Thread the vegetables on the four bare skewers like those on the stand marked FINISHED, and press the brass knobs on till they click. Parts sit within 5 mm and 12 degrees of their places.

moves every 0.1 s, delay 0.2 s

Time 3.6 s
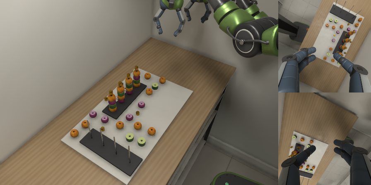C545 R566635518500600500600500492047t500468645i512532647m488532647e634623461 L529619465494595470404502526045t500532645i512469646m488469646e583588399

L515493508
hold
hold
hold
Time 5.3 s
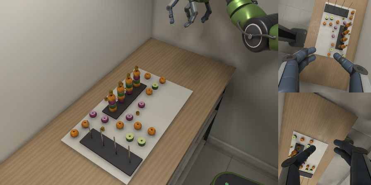C545 R566635518500600500600500492047t500468645i512532647m488532647e634623461 L538615472485594469409500542045t500532645i512469646m488469646e591587403

B524541500
B529549501
B531553501
B531553501
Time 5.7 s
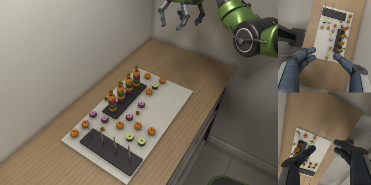C545 R554635509500600500600500491047t500468645i512532647m488532647e623623453 L526615464485594469409500542045t500532645i512469646m488469646e580587396

B528549500
B524541500
B518530500
B511518500
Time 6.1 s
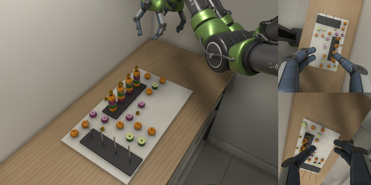C545 R531635493501600500600499492047t500468645i512532647m488532647e602623439 L503615448486594470409500542045t500532645i512469646m488469646e559587381

hold
hold
hold
hold
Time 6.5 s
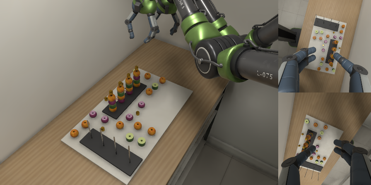C545 R526634489500600500600500492047t500468645i512532647m488532647e594623433 L497615444486594470409500542045t500532645i512469646m488469646e551587376

hold
hold
hold
hold
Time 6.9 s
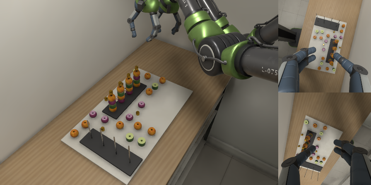C545 R528635491500600500600500492047t500468645i512532647m488532647e594623433 L499614445485594469409500542045t500532645i512469646m488469646e551587376

hold
hold
hold
hold
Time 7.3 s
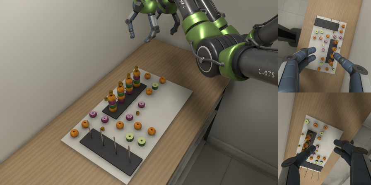C545 R526635490500600500600500492047t500468645i512532647m488532647e594623433 L498615444486594469409500542045t500532645i512469646m488469646e551587376

hold
R499501498 L499501497
R500504498e499505501 L500505498e499503501
R501510499e499511501 L501510498e499509501
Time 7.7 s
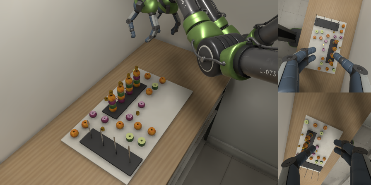C545 R527635490500600500600500492047t500468645i512532647m488532647e594623433 L498615444485594469409500542045t500532645i512469646m488469646e551587376

R502516499e499517502 L502516499e499515501
R501521499e499521501 L502521499e499520501
R501526498e500525500 L501526498e499523501
R500531498e501527499 L500531497e499526500
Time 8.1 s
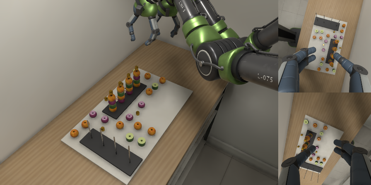C545 R527639490500600500600500492047t500468645i512532647m488532647e594626433 L498619444485594469409500542045t500532645i512469646m488469646e551590376

R500529498e500527500 L500530497e499525500
R500528498e500526500 L500529498e499525501
R501526498e499526501 L501526498e499524501
R501526498e499526501 L501525498e499524501
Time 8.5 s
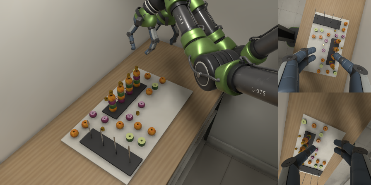C545 R526649490500600500600500492047t500468645i512532647m488532647e594635433 L498629444486594469409500542045t500532645i512469646m488469646e551599375

R501524499e499525502 L501524498e499523501
R501524499e499525501 L501524498e499523501
R501523499e499525502 L501524498e499523501
R501525498e499526501 L501525498e499524501
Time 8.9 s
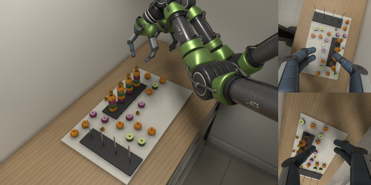C545 R527659490500600500600500492047t500468645i512532647m488532647e594645433 L498638444485594469409500542045t500532645i512469646m488469646e551608375

R501524498e499526501 L501525498e499524501
R500525498e499526501 L501525498e499524501
R500526499e499526501 L500526498e499524501
R500527499e499526501 L500526498e499524501
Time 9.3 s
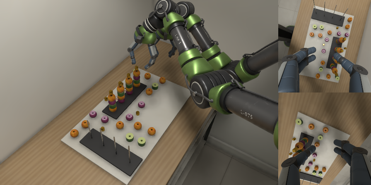C545 R527666490500600500600500492047t500468645i512532647m488532647e594654433 L498646444486594469409500542045t500532645i512469646m488469646e551617375

R501525499e499525501 L500525498e499523501
R501524498e499525501 L501524498e499523501
R501523498e499525501 L501524498e499523501
R501525498e499525501 L501525499e499523501
